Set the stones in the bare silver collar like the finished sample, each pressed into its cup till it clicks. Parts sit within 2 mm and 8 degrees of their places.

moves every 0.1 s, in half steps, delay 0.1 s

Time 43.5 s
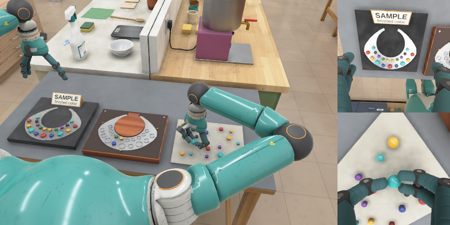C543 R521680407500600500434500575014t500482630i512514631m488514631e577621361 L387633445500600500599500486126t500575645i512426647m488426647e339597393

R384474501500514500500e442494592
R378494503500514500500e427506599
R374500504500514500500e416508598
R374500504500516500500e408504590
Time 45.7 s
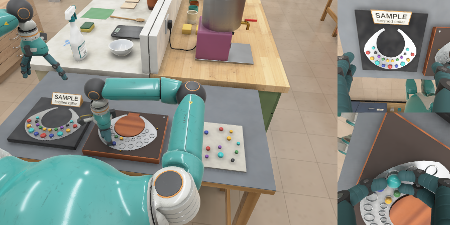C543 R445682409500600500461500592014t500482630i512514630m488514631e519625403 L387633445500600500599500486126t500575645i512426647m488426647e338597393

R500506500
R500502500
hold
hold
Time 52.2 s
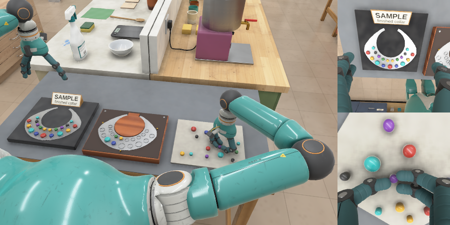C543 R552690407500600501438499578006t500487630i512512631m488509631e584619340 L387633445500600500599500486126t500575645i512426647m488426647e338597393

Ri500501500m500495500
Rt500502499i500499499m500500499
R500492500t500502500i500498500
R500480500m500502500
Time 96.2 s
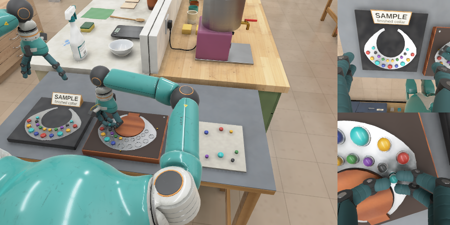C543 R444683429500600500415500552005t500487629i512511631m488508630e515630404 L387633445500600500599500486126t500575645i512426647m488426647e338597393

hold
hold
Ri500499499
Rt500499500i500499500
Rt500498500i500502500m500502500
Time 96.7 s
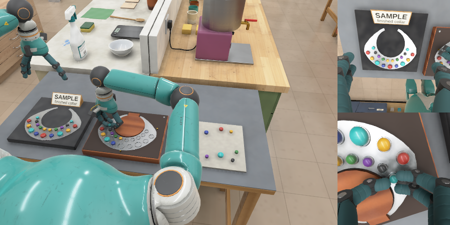C543 R444683429500600500415500552005t500487629i512511631m488508630e515630404 L387633445500600500599500486126t500575645i512426647m488426647e338597393

Rt500497500i500503500m500503500
Rt500497500m500504500
Rt500498500
Rt500500499m500504500
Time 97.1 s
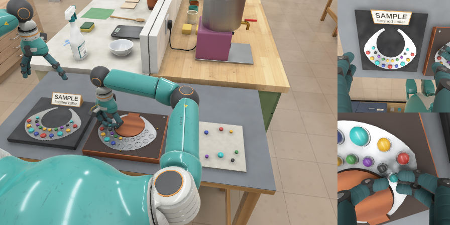C543 R444683429500600500415500552012t500484629i512514631m488511630e515630404 L387633445500600500599500486126t500575645i512426647m488426647e338597393

Rt500501500
R500494500e500488500
R500484500
R492482502
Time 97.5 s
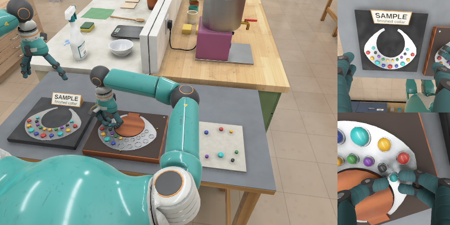C543 R444682429500600500415500552012t500484629i512514631m488514630e515628404 L387633445500600500599500486126t500575645i512426647m488426647e339597393

R478488504
R476500503
R488508501
R498516501
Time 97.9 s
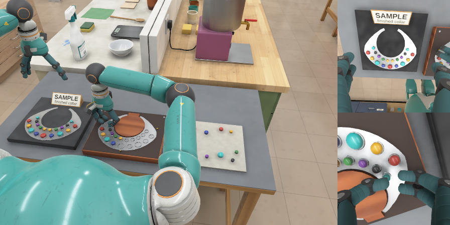C543 R440681429500600500415500552012t500484629i512514631m488514630e511627405 L387633445500600500599500486126t500575645i512426647m488426647e339597393

R502524501
R501526502
Rt500498503
Rt500498505
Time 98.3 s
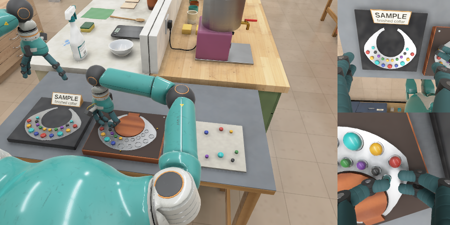C543 R441682429500600500415500552011t500485625i512514631m488514630e511628405 L387633445500600500599500486126t500575645i512426647m488426647e339597393

Rt500498506
hold
R499508502t500492507i500505500m500505500
R499488502t500490507
R507474502500502500500t500490507
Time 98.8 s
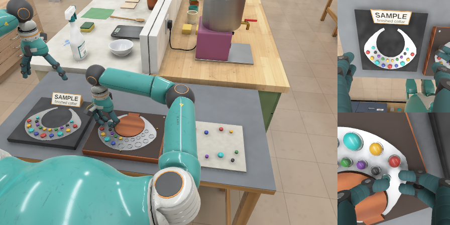C543 R440681429500600500415500552018t500482630i512517631m488517630e511628405 L387633445500600500599500486126t500575645i512426647m488426647e339597393

R525466499500506500500t500493503
R554470499500510500500t500501498
R582482501500516500500t500503496
R604492500500522500500t500504497e598490477
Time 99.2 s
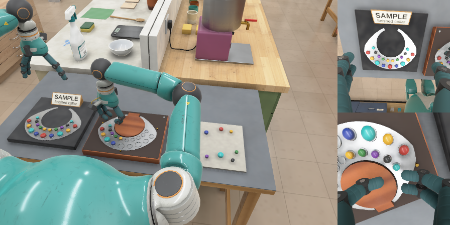C543 R451675429500600500419500559024t500477631i512519631m488519630e521625403 L387633445500600500599500486126t500575645i512426647m488426647e338597393

R621498500500524500500
R629500499500526500500
R631504499498526501500
R627500500500526500500
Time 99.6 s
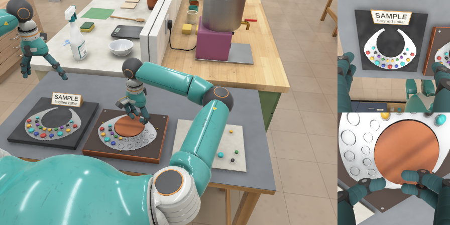C543 R479675429499600500432499573022t500480630i512519631m488519630e545625394 L387633445500600500599500486126t500575645i512426647m488426647e338597393

R628500502499526498500
R628506502499526498500e581496436
R627516500500526500500e574494432
R623530499500524500500
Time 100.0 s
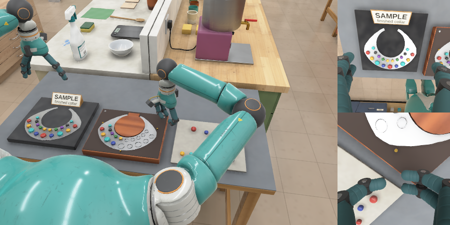C543 R508677429500600500448499586022t500480630i512519631m488519630e564625380 L387634445500600500599500486126t500575645i512426647m488426647e338597393

R609538501500520500500
R584542500499516498500
R552526501499512498500
R527514500
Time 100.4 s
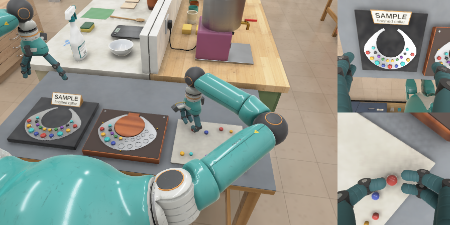C543 R527684429500600500459500591022t500480630i512519631m488519630e572627370 L387633445500600500599500486126t500575645i512426647m488426647e338597393

R511506501500502500500
hold
hold
hold
R498512499
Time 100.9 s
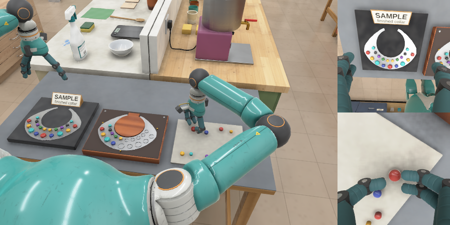C543 R528685429500600500460500592022t500480630i512519631m488519630e573627369 L387633445500600500599500486126t500575645i512426647m488426647e338597393

R498522499
R498524501
R500520500
R500512500
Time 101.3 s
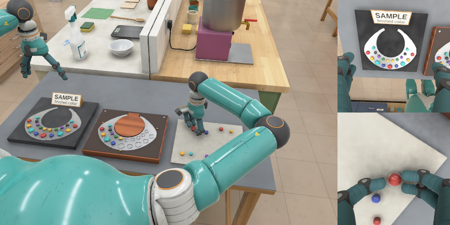C543 R528689429500600500460500592022t500480630i512519631m488519630e573629369 L387633445500600500599500486126t500575645i512426647m488426647e338597393

hold
hold
Rt500504500i500495500m500495500
R500500500
Rt500504500i500495500
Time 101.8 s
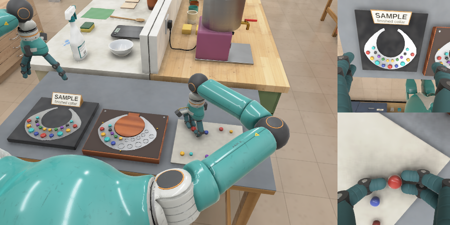C543 R528690429500600500460500592019t500481630i512518631m488517630e573629369 L387633445500600500599500486126t500575645i512426647m488426647e338597393

Rt500503500i500495500m500495500
Rt500498500i500495500m500501500
Rt500500499i500499499m500499499
R500494500
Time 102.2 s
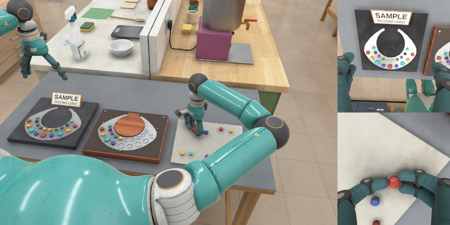C543 R528690429500600500460500592015t500482630i512513631m488515631e573629369 L387633445500600500599500486126t500575645i512426647m488426647e338597393

R500480500t500503499i500500499m500498499
R493470498500504500500m500498500
R481470493500510500500
R460462485500518500500
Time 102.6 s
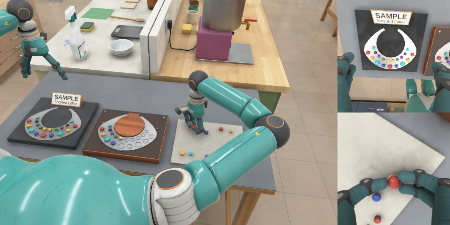C543 R527685429500600500462500593014t500483630i512514631m488515631e572627370 L387633445500600500599500486126t500575645i512426647m488426647e338597393

R434444474500530500500e483474520
R415448467500538500500e475470528
R405472461500544500500
R399490461498548501500
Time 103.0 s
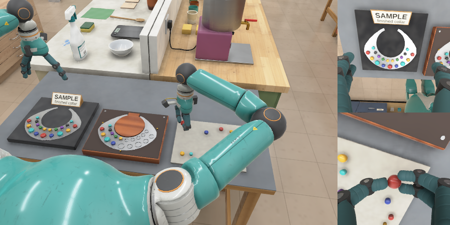C543 R511675423500600501485499599014t500483630i512514631m488515631e567622376 L387633445500600500599500486126t500575645i512426647m488426647e339597393

R396498460498550501500
R396502460500550500500
R396500460500550500500
R396500460500550500500
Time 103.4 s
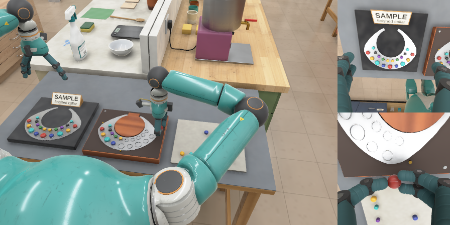C543 R488675414501600500522499597014t500483630i512514631m488515631e555622387 L387633445500600500599500486126t500575645i512426647m488426647e339597393

R396500460500550500500e425486549
R404506464501546502500
R413516467501542502500
R434520474501534502500
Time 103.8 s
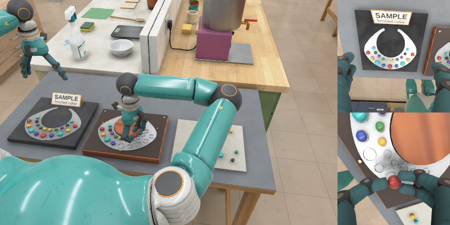C543 R466676405501600501555499584014t500483630i512514631m488515631e538621397 L387633445500600500599500486126t500575645i512426647m488426647e339597393

R458516483498522501500
R476512490498512501500
R493510496
R500506500501500502500
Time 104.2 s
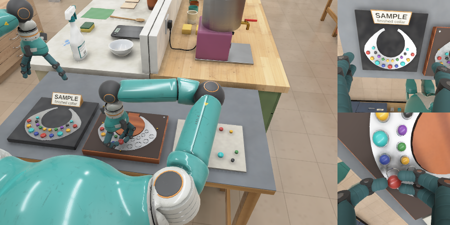C543 R458679402501600500567500575014t500483630i512514631m488515631e532622400 L387633445500600500599500486126t500575645i512426647m488426647e339597393

hold
hold
hold
R500510500
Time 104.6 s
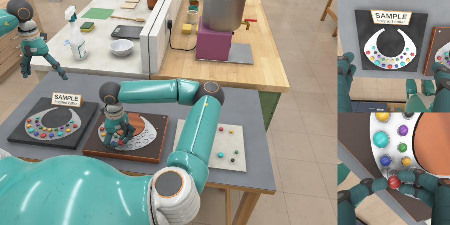C543 R458680402500600500566500575014t500483630i512514631m488515631e533622400 L387633445500600500599500486126t500575645i512426647m488426647e339597393

R500518500
R500516500
R500510500
hold
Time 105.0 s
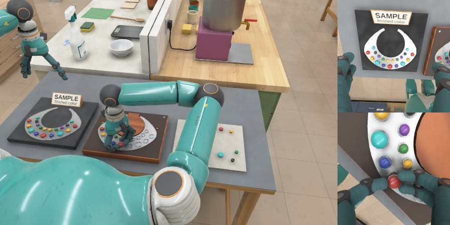C543 R458683402500600500566500575014t500483630i512514631m488515631e533624400 L387633445500600500599500486126t500575645i512426647m488426647e339597393

hold
Rt500501500m500498499
Rt500501500m500499500
Rt500499500i500501500m500501500
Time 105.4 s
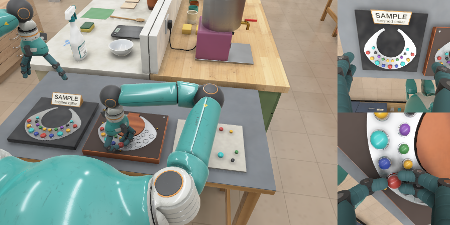C543 R458683402500600500566500575014t500483630i512514631m488515631e533624400 L387633445500600500599500486126t500575645i512426647m488426647e339597393

Rt500498500i500503500m500502500
Rt500496500i500504500m500504500
hold
Rt500498500
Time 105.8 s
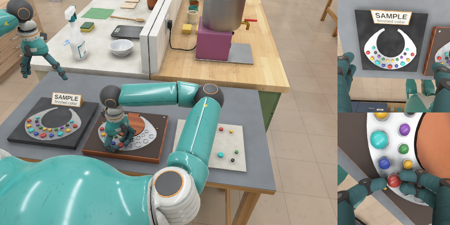C543 R458683402500600500566500575021t500479630i512517631m488518631e533624400 L387633445500600500599500486126t500575645i512426647m488426647e339597393

Ri500502500m500502500
R500498500
R500488500
R502480501t500501500
R512484513
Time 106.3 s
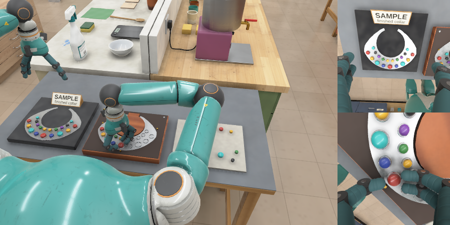C543 R458680402500600500566500575023t500479630i512519631m488519631e533623400 L387633445500600500599500486126t500575645i512426647m488426647e339597393

R522494525
R518504518
R506512507
R500520500
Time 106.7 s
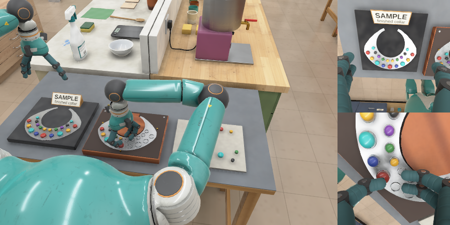C543 R461681406500600500566500575022t500480629i512519631m488519631e536623399 L387633445500600500599500486126t500575645i512426647m488426647e339597393

R500526500
R501524502
Rt500498504
R503518503t500497505
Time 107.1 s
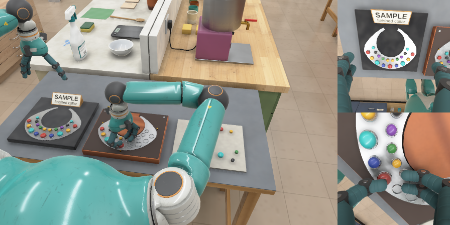C543 R461682405499600500566501575020t500482625i512519631m488519631e536624399 L387633445500600500599500486126t500575645i512426647m488426647e339597393

Rt500496506
R502514501t500499506i500497500m500497500
R502498501t500497504i500499499m500498499
R505480503t500500503i500497499m500496499
R516470504501498498500t500504499i500494498m500494498
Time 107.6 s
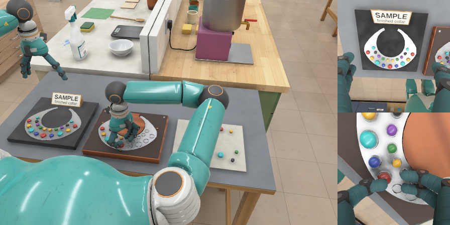C543 R461681406499600500566501575019t500481629i512517630m488518630e536623398 L387633445500600500599500486126t500575645i512426647m488426647e339598393

R531468505501494498500t500507497i500493498m500494498
R560478512500488500500t500506497i500494498m500494498
R586490516500484500500t500498502i500503501m500503501e575494459
R604496521500480500500e586494445 Le499496498
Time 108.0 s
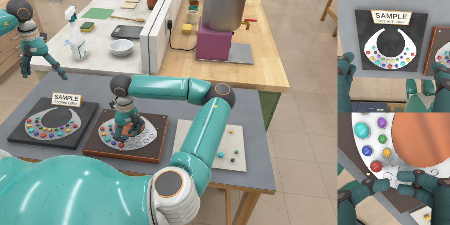C543 R471675408500600500561500579007t500487626i512511628m488511629e547621393 L387633445500600500599500486126t500575645i512426647m488426647e339598393

R613498523500478500500i500505502
R618498524500478500500
R619502523499478498500
R618500524499478498500
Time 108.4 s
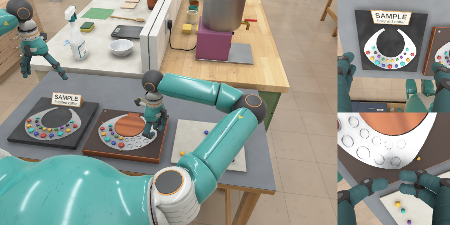C543 R496675412500600500548500588016t500483629i512516630m488516630e565621378 L387633445500600500599500486126t500575645i512426647m488426647e338597393

R618500524500476500500
R618500524500476500500
R619500523500476500500e536488437
R618500524500476500500
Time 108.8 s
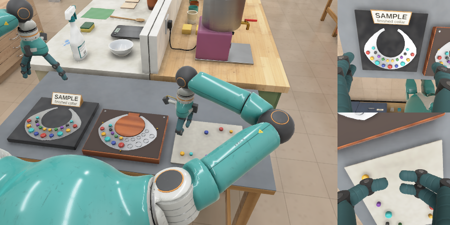C543 R522675418499600500532500595016t500483629i512516630m488516630e576620363 L387633445500600500599500486126t500575645i512426647m488426647e339597393

R618502524502478499500
R616514524501478498500
R616528524501476498500
R604538521500478500500
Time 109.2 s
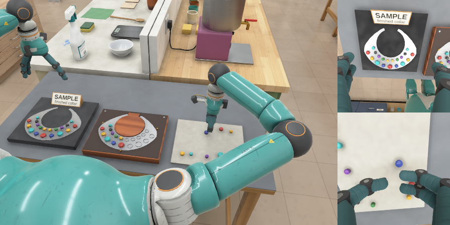C543 R549677423500600500515500599016t500483629i512516630m488516630e580621354 L387633445500600500599500486126t500575645i512426647m488426647e339597393

R591542519500482500500
R560532513501488498500
R536520508501492498500
R516508504
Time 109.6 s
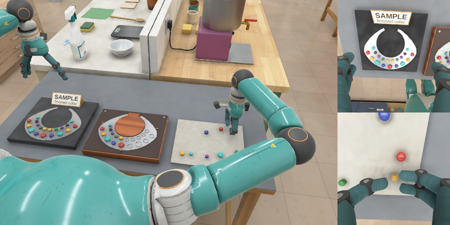C543 R566684426500600500504500600016t500483629i512516630m488516630e581624353 L387633445500600500599500486126t500575645i512426647m488426647e339597393

R504502501
R500500500
hold
R500502500
R499512498
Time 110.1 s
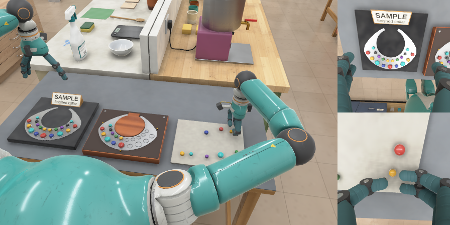C543 R567685426500600500503500600016t500483629i512516630m488516630e581624353 L387633445500600500599500486126t500575645i512426647m488426647e339597393

R499522496
R499524496
R499518498
R498510501
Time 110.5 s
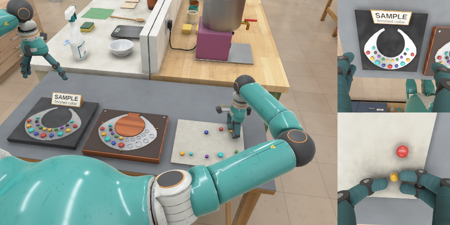C543 R567690426500600500503500600016t500483629i512516630m488516630e581625353 L387633445500600500599500486126t500575645i512426647m488426647e339597393

hold
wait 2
Rt500506500i500495500m500496500
R500500500
Rm500496500
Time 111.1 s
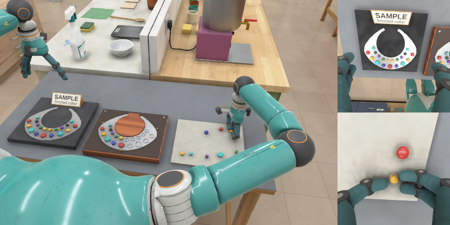C543 R567690426500600500503500600012t500485629i512515630m488515630e581625353 L387633445500600500599500486126t500575645i512426647m488426647e339597393

Rt500503500i500495500m500496500
Rt500498500i500501500m500496500
Ri500501500m500496500
Rm500496501
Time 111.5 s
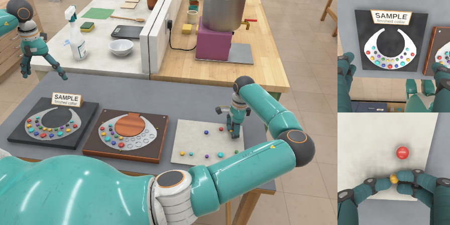C543 R567690426500600500503500600007t500487629i512512631m488510630e581625353 L387633445500600500599500486126t500575645i512426647m488426647e339597393

Rm500496500
Rm500495500
Rt500502500i500499500m500500499
R500492500i500498500
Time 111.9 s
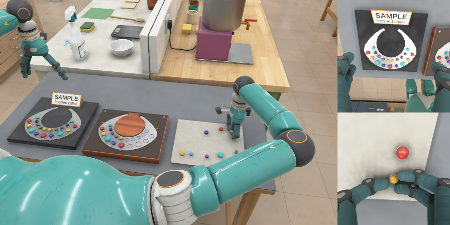C543 R567690426500600500503500600006t500486629i512513630m488506630e581625353 L387633445500600500599500486126t500575645i512426647m488426647e339597393

R500480500m500502500
R494470500
R478470496e498484499
R454460493t500501499e496480501
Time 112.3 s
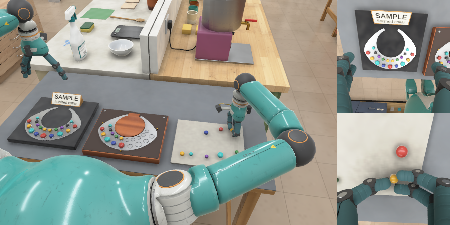C543 R566685426500600500503500600005t500487629i512512631m488507630e581623352 L387633445500600500599500486126t500575645i512426647m488426647e339597393

R428442488m500499500
R408446484
R393472484t500501500i500498499
R386494482
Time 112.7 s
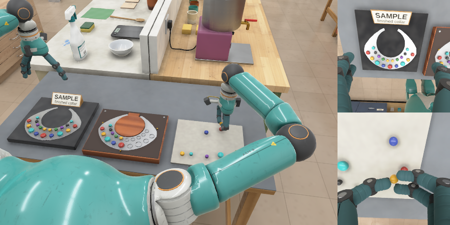C543 R549675423500600501503499600005t500487629i512512631m488507630e579620356 L387633445500600500599500486126t500575645i512426647m488426647e339597393

R386500482
R386500482e473500550
R386500482
R384500482
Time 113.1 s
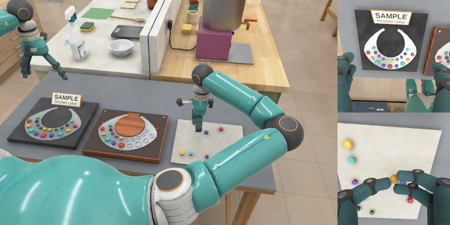C543 R523675419500600501503499600004t500487629i512512631m488506630e573621367 L387633445500600500599500486126t500575645i512426647m488426647e339597393

R386502482
R386500482
R386500482e433498570
R386500482
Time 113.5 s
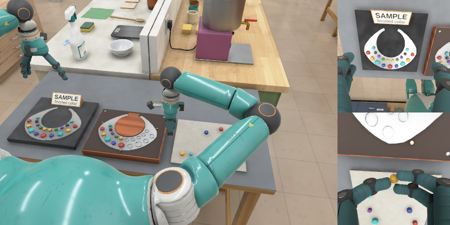C543 R497675415500600500503500600004t500487629i512512631m488506630e561622382 L387633445500600500599500486126t500575645i512426647m488426647e339597393

R386500482
R390506482
R404516485
R426520489
